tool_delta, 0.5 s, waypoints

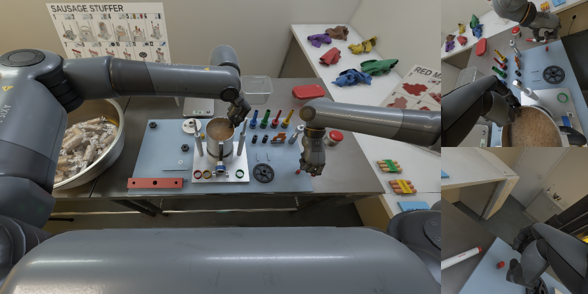R 332 560 260, 0 100 0, 2 0 -100, 9, tips 17 29 108, 25 64 109, 6 44 75, -13 40 66. L 43 448 372, -30 93 -21, -80 -37 -48, 0, tips 18 -41 123, 24 -53 125, 6 -54 124, -14 -43 57. Base. Head 0 58. Camera 655, 0 85 52, 100 0 0

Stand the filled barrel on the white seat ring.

R500500500500500501501t500499500i500500500m500500500r500500500 L500497507499501500501t508460474i498526485m500520487r500500500 B500500500
